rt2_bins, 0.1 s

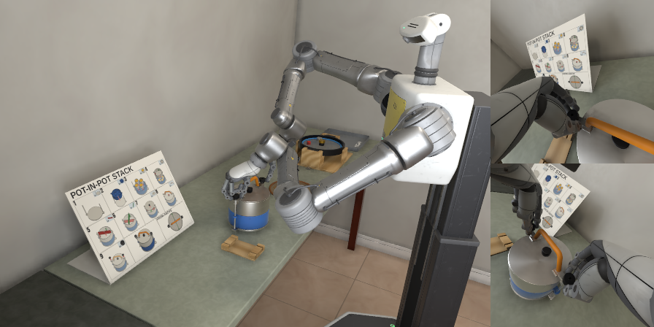R 535 -173 150, 0 14 -99, 100 2 0, 20, tips 15 31 135, 26 69 136, 7 67 136, -11 44 71. L 615 -13 149, 5 -13 -99, -92 -38 0, 20, tips 16 -32 135, 26 -67 136, 7 -71 135, -11 -43 71. Base. Camera 439 1290 822, 10 -92 -39, -99 -13 4

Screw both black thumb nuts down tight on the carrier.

0 128 128 128 128 127 91 248 128 133 127 128 126 128 128 126 127 128 128 127 128 128 128 128 129 85 247 128 123 126 128 130 127 128 130 127 128 128 127 128 128 128
